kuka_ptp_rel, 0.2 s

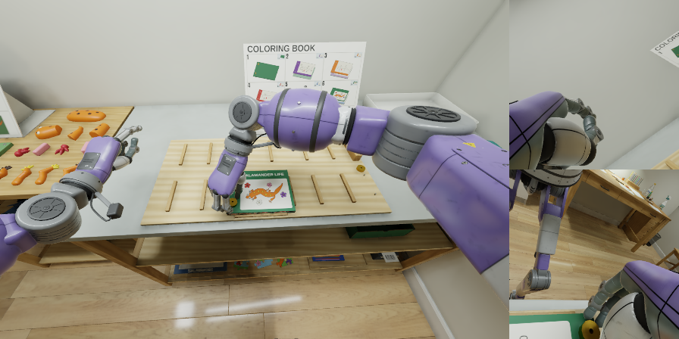R joints 107 17 -91 81 116 -78 -86, 430 38 42, 0 1 -100, -81 59 1, 26, tips 15 26 125, 24 67 126, 6 67 125, -10 40 66. L joints 59 79 -60 121 -44 -40 116, 553 294 114, 75 -8 -66, -66 7 -75, 0, tips 33 -78 95, 29 -110 121, 5 -40 64, -10 -38 59. Torso joints 382. Base. Head -3 49. Camera 179 -5 457, 65 -4 -76, -6 -100 0

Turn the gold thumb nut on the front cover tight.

R: PTP_REL {A1 0.95, A2 -5.37, A3 -1.23, A4 -6.28, A5 0.44, A6 -8.94, A7 -13.36}
R: GRIP(25.8)
L: PTP_REL {A1 -0.04, A2 -0.07, A3 -0.03, A4 -0.04, A5 -0.04, A6 -0.03, A7 -0.02}
